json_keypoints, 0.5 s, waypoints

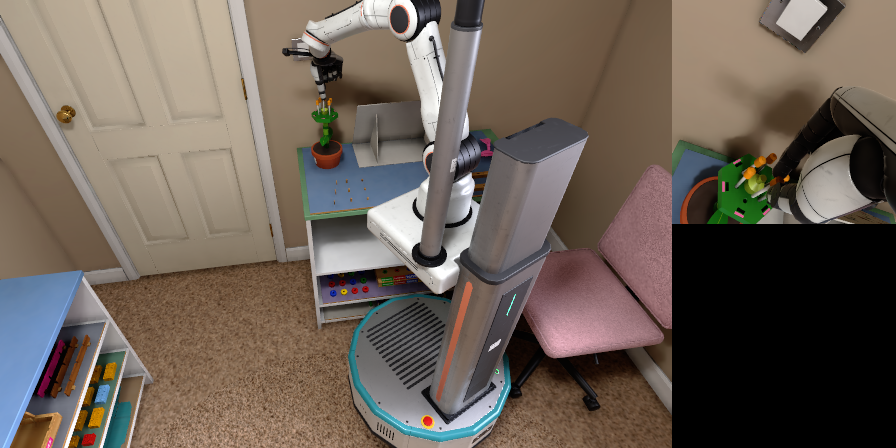R 739 -3 1089, 2 -4 -100, 78 -62 4, 0, tips 19 53 177, 23 81 179, 9 64 91, -15 60 82, -31 58 74. Base. Camera -574 730 1766, 64 -37 -67, -53 -85 -4
{"arm": {"points": [736.1, 0.9, 1209.1, 731.2, 2.8, 1088.8, 746.8, -9.7, 1089.6], "thumb": [18.5, 52.7, 177.3], "index": [22.8, 80.9, 178.6], "middle": [9.5, 63.8, 91.3], "ring": [-14.6, 60.0, 81.8], "little": [-30.8, 58.3, 74.0]}, "base": [0.0, 0.0, 0.000]}

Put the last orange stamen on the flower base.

{"arm": {"points": [738.1, -0.6, 1209.1, 732.2, 3.8, 1089.0, 747.8, -8.7, 1089.4], "thumb": [21.5, 60.9, 175.3], "index": [24.0, 72.7, 176.0], "middle": [9.4, 63.2, 91.5], "ring": [-14.8, 60.4, 81.7], "little": [-30.1, 58.0, 74.4]}, "base": [0.1, 0.0, 0.000]}
